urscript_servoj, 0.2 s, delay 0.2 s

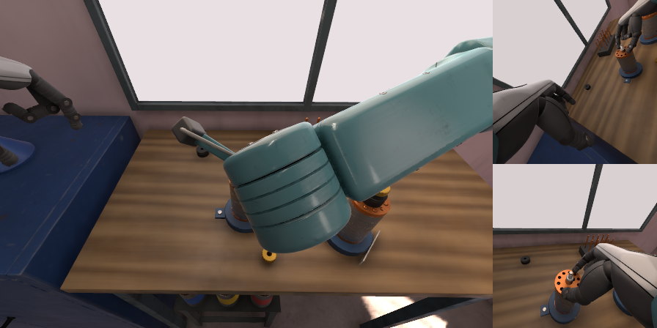R joints 116 13 -91 132 62 -106 163, 431 4 989, 30 42 -86, 79 -61 -2, 23, tips 15 23 124, 15 77 125, 6 45 62. L joints 149 81 -104 127 104 -76 19, 419 289 1077, 0 0 -100, -87 50 0, 48, tips 15 -3 124, 15 -90 125, 6 -44 74. Torso joints 213. Base. Head 1 46. Camera 189 1 1267, 69 1 -72, 2 -100 0
servoj([2.0321, 0.2279, -1.5945, 2.3060, 1.0778, -1.8446, 2.8524]) # right
rq_move(194) # right
set_thumb([0.015, 0.023, 0.124]) # right
set_index([0.015, 0.077, 0.125]) # right
set_middle([0.006, 0.045, 0.062]) # right
servoj([2.6078, 1.4119, -1.8162, 2.2170, 1.8157, -1.3249, 0.3378]) # left
rq_move(126) # left
set_thumb([0.015, -0.003, 0.124]) # left
set_index([0.015, -0.090, 0.125]) # left
set_middle([0.006, -0.044, 0.074]) # left
set_torso([0.213])
set_base([0.000, 0.000, 0.0000])
set_head([0.0168, 0.8038])

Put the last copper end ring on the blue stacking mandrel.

servoj([2.0276, 0.2277, -1.5995, 2.3077, 1.0716, -1.8441, 2.8556]) # right
rq_move(233) # right
set_thumb([0.016, 0.027, 0.123]) # right
set_index([0.016, 0.071, 0.124]) # right
set_middle([0.006, 0.044, 0.067]) # right
set_middle([0.006, -0.044, 0.073]) # left
